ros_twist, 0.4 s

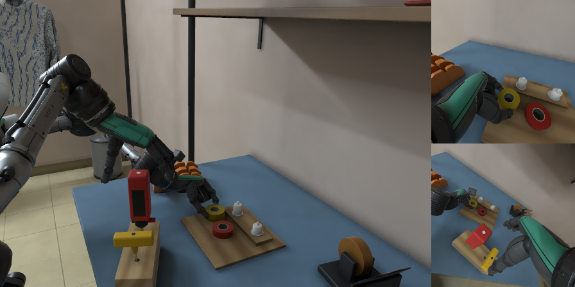R 480 -130 247, 0 0 -100, 100 0 0, 96, tips 15 -12 123, 21 106 124, 4 106 125, -13 107 122, -28 104 102. L 689 45 31, 46 -49 -74, -73 -68 0, 28, tips 15 -17 124, 14 -76 125, 6 -44 69, -9 -40 62, -21 -40 56. Camera 440 -741 542, 29 89 -36, 95 -30 3

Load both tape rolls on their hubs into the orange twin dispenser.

right_twist: {linear: {x: 0.000, y: 0.000, z: 0.000}, angular: {x: 0.00, y: 0.00, z: 0.00}}
right_gripper: {position: 0.096}
right_thumb: {thumb_x: 0.000, thumb_y: 0.000, thumb_z: 0.000}
right_index: {index_x: 0.000, index_y: 0.000, index_z: 0.000}
right_middle: {middle_x: 0.000, middle_y: 0.000, middle_z: 0.000}
right_ring: {ring_x: 0.000, ring_y: 0.000, ring_z: 0.000}
right_little: {little_x: 0.000, little_y: 0.000, little_z: 0.000}
left_twist: {linear: {x: 0.001, y: 0.000, z: 0.015}, angular: {x: 0.00, y: 0.00, z: 0.00}}
left_gripper: {position: 0.013}
left_thumb: {thumb_x: -0.002, thumb_y: 0.002, thumb_z: 0.002}
left_index: {index_x: 0.000, index_y: 0.000, index_z: 0.000}
left_middle: {middle_x: 0.000, middle_y: 0.000, middle_z: -0.008}
left_ring: {ring_x: 0.000, ring_y: 0.000, ring_z: -0.007}
left_little: {little_x: -0.001, little_y: 0.000, little_z: -0.006}
